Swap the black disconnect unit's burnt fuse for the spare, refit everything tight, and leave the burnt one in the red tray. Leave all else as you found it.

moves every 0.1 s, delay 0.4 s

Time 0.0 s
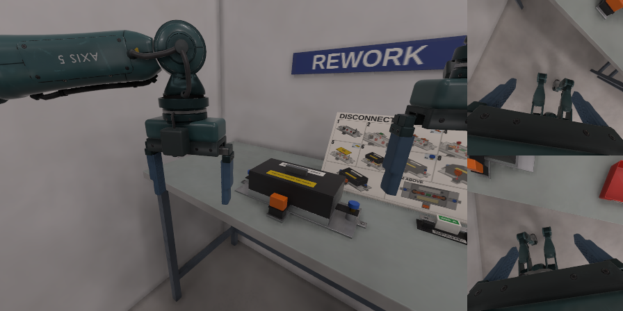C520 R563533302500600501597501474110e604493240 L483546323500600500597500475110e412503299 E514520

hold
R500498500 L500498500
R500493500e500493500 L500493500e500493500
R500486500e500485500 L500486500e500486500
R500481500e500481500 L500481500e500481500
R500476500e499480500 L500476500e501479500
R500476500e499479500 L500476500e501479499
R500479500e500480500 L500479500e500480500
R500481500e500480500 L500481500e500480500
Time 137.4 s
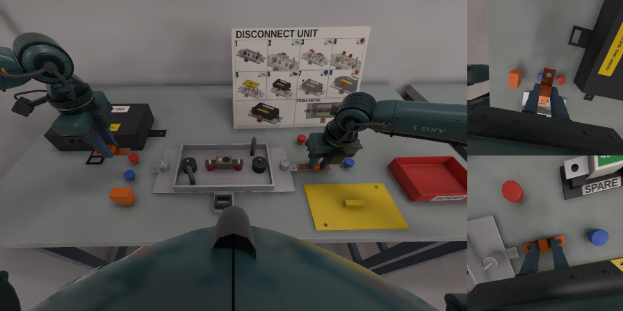C550 R561617336500599513600500500028e617542284 L427591329500600500501500600021e375529274 E500550

R499482497
R500481497e503489497 Le500501500
R500482498
R500487498
R501493499
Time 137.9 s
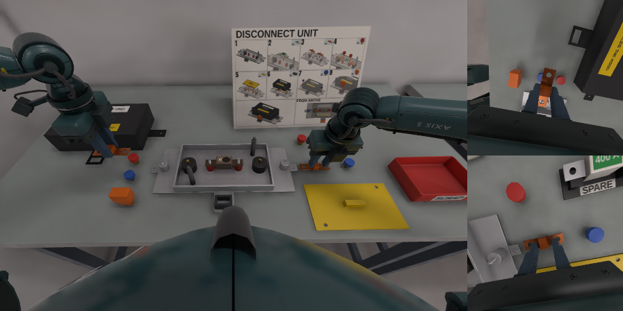C550 R561612335501599513600499500028e618540283 L427591329500600500501500600021e375529274 E500550

hold
R500500500
hold
hold
hold
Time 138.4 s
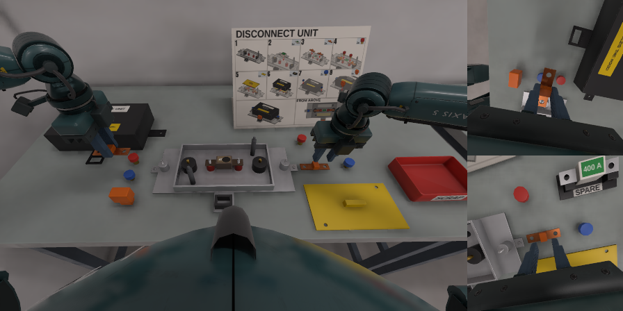C550 R561606335500599513600499500028e619537282 L427591329500600500501500600021e375529274 E500550

hold
R491498500500506501514
R480495500499514502500
R467490500498522502500
R457488501498529503500
R448488500497534504500
R444490500497537504500e459495533
R442493500497539503500e454495532
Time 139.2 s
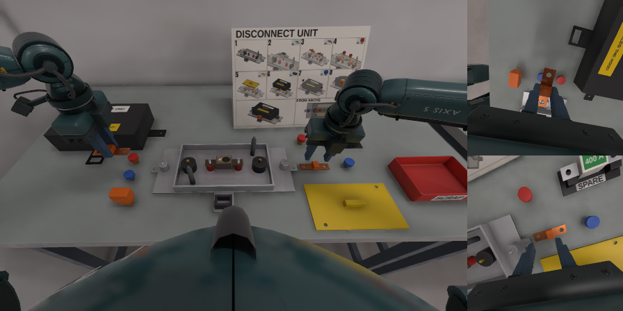C550 R555605335500599512599501486042e616536285 L427591329500600500501500600021e375529274 E500550

R442495500497540503500
R442499500497540502500
R442503500497539502500
R447505500498536502500
R455506500498531501500
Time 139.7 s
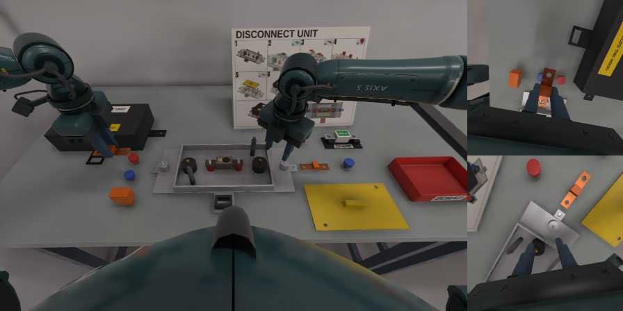C550 R522600335500600506562504422042e591535305 L427591329500600500501500600021e375529274 E500550

R467505500499523501500
R479503500500514501500
R490501500500507501500
hold
hold
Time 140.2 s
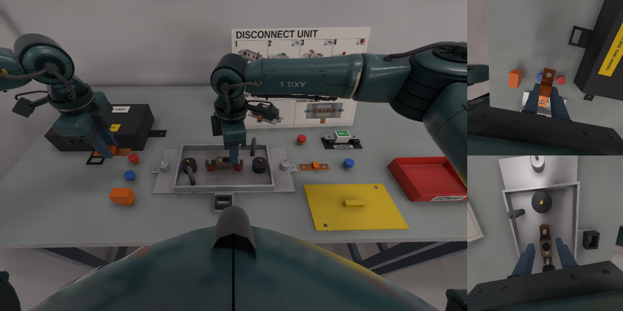C550 R497602335501600500509500400042e570538312 L427591329500600500501500600021e375529274 E500550

hold
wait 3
R501508500
R501516500
R500519500
R500517500
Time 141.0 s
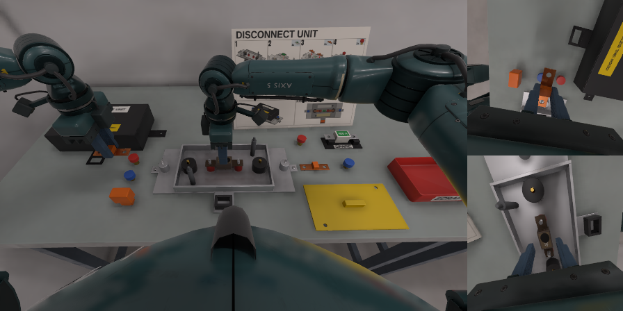C550 R493602335500600500500500400042e565539313 L427591329500600500501500600021e375529274 E500550

R500512500
R500506500
R500502500
R500501500
R500500500500500500476
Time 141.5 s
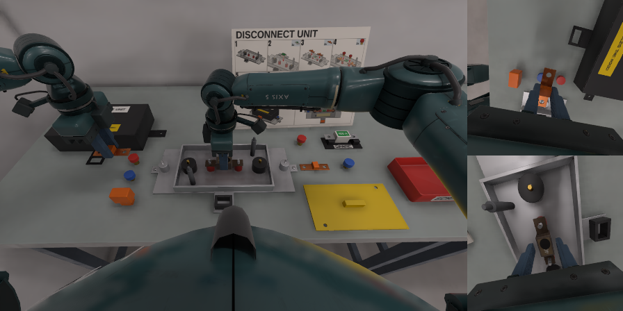C550 R493610335500600500500500400042e564542313 L427591329500600500501500600021e375529274 E500550

R500500500
hold
hold
hold
hold
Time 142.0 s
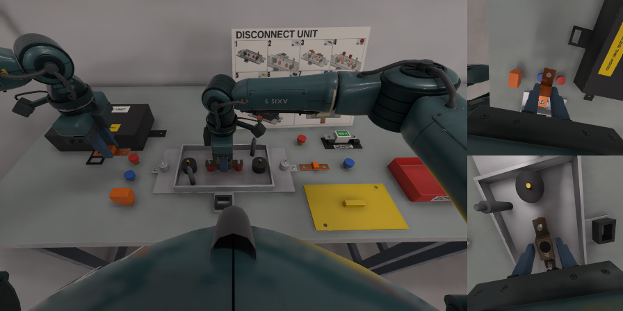C550 R493611335500600500500500400035e564543313 L427591329500600500501500600021e375529274 E500550

R500499500
R500494500
R500488500
R500484500
R500484500
R500490500
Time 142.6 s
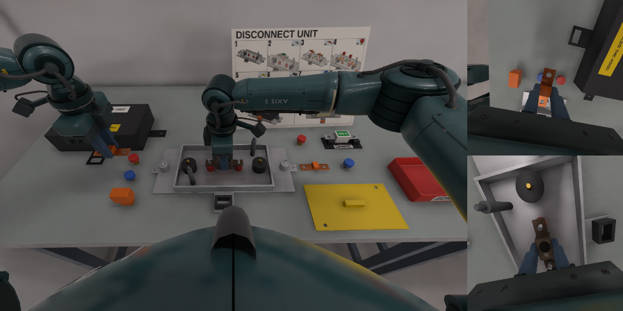C550 R493611335500600500500500400027e564543313 L427591329500600500501500600021e375529274 E500550

hold
hold
R508492499
R518486498
R532487497
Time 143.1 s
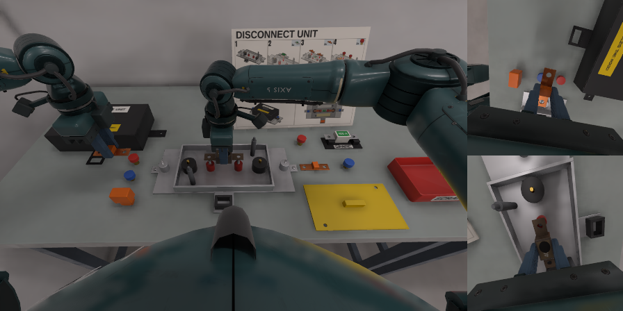C550 R493605335500600500500500400027e565540313 L427591329500600500501500600021e375529274 E500550

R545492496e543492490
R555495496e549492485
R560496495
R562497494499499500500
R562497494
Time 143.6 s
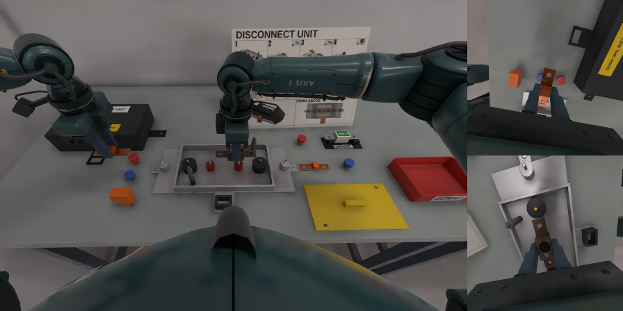C550 R504600334499600500500500400027e573537311 L427591329500600500501500600021e375529274 E500550

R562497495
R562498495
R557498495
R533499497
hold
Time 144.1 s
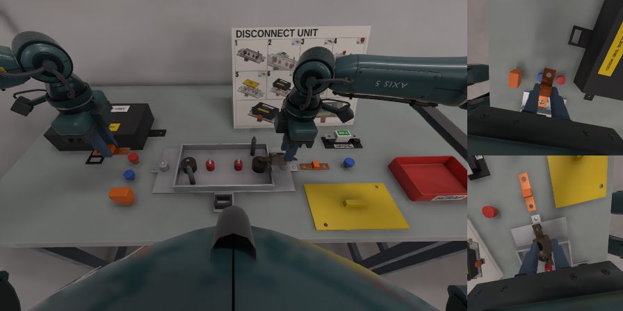C550 R537597331499600500501500400021e601535299 L427590329500600500501500600021e375529274 E500550

hold
R493500504497503498539
R486499509495506495500
R477499515492509491500
R471499520490512489500
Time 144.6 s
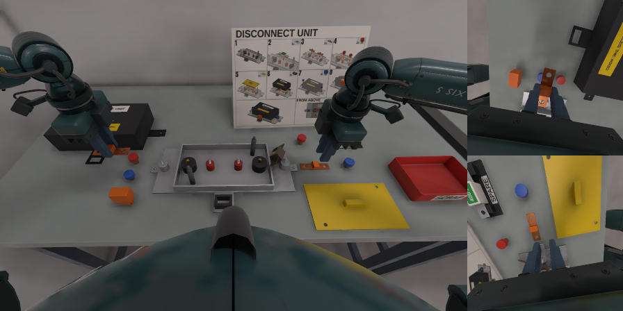C550 R556597329499600500501500400018e617535285 L427591329500600500501500600021e375529274 E500550

R467501521489513487500
R467504521489513486500
R468507521490512486500
R470509520492511487500
R477507514494509490500e447503511
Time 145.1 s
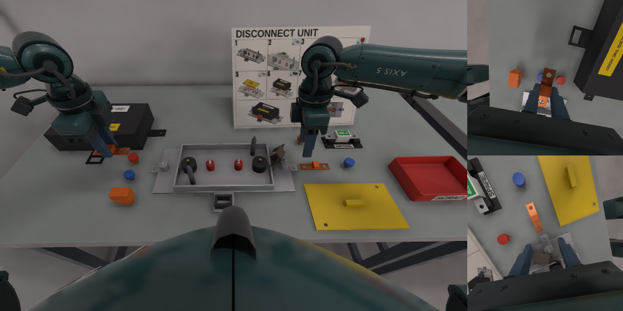C550 R543596338514597482481485403057e595534303 L427591329500600500501500600021e375529274 E500550

R485505509496506493500e461498505
R494502506
R499501502500500499500
hold
R500500500
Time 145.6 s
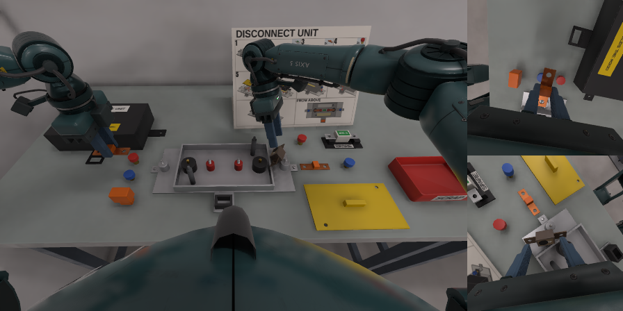C550 R529600346528589464460477411057e567537312 L427591329500600500501500600021e375529274 E500550

hold
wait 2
R502505497501500499500
R504511493
R506515492500500499500
R506515493
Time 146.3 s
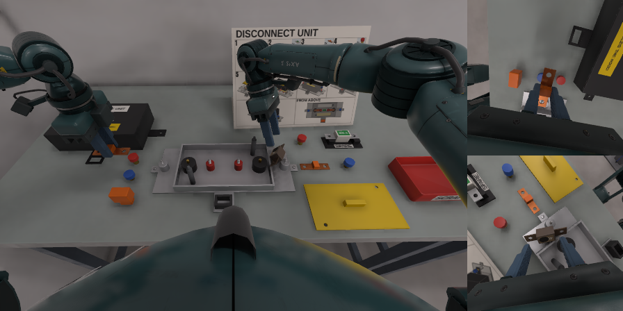C550 R528600347530588464459477412057e562537313 L427591329500600500501500600021e375529274 E500550

R504512495
R503509497
R502506498
R502504498
R501502499
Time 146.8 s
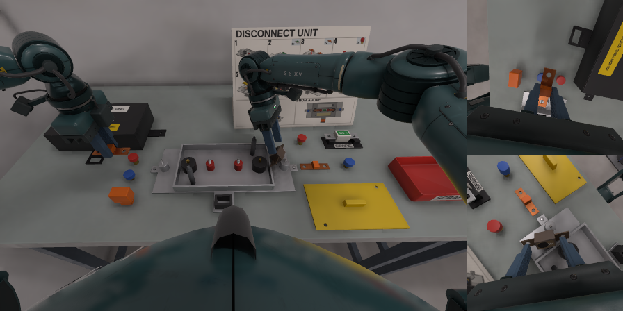C550 R530606344531588464459478411057e565539313 L427591329500600500501500600021e375529274 E500550

hold
R499500500500500500477
hold
R500500500
hold
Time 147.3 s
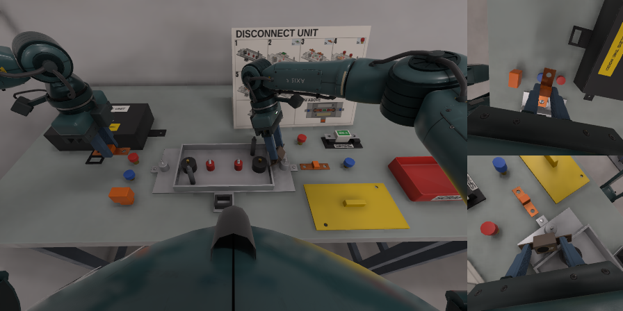C550 R532609343531588464459479411057e567540313 L427591329500600500501500600021e375529274 E500550

hold
hold
hold
R500495500
R500490500
